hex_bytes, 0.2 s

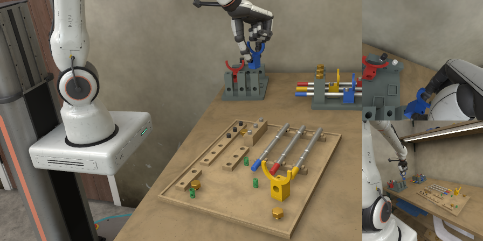R 195 382 1266, 10 99 -11, 76 0 65, 12, tips 22 42 176, 22 88 178, 9 64 89, -14 61 79, -31 60 72. Base. Camera 541, -6 42 90, 99 13 0

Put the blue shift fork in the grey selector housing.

8BE91481F7C2809628FFF800800800800800800800800800800800800800800800800800800
